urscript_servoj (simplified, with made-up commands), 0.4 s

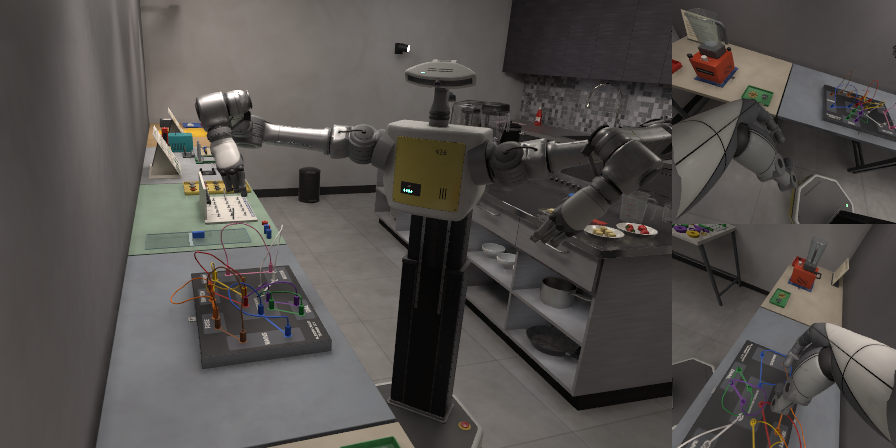R joints 57 81 -31 104 113 -88 4, 562 -372 398, -36 5 -93, 71 67 -24, 15, tips 16 29 122, 17 73 124, 7 47 80, -11 43 71. L joints 45 107 -36 116 139 -63 21, 467 372 401, -43 -54 -73, -90 30 31, 15, tips 16 -29 122, 18 -73 123, 6 -47 80, -11 -44 71. Torso joints 844. Base. Camera 1626 446 759, -85 -43 -32, -46 89 4
right: servoj([0.9871, 1.4121, -0.5350, 1.8077, 1.9748, -1.5357, 0.0619])
right: rq_move(219)
right: set_thumb([0.016, 0.029, 0.122])
right: set_index([0.017, 0.073, 0.124])
right: set_middle([0.007, 0.047, 0.080])
right: set_ring([-0.011, 0.043, 0.071])
left: servoj([0.7884, 1.8640, -0.6282, 2.0210, 2.4269, -1.0988, 0.3744])
left: rq_move(219)
left: set_thumb([0.016, -0.029, 0.122])
left: set_index([0.018, -0.073, 0.123])
left: set_middle([0.006, -0.047, 0.080])
left: set_ring([-0.011, -0.044, 0.071])
set_torso([0.844])
set_base([0.000, 0.000, 0.0000])

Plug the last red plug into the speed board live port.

right: servoj([0.7494, 1.7164, -0.4748, 1.9645, 2.2787, -1.2435, 0.3976])
right: rq_move(218)
right: set_ring([-0.011, 0.043, 0.072])
left: servoj([0.7866, 1.8616, -0.6299, 2.0192, 2.4253, -1.0979, 0.3726])
left: set_thumb([0.017, -0.029, 0.122])
left: set_index([0.018, -0.072, 0.123])
set_torso([0.845])
set_base([0.000, 0.000, -0.0001])
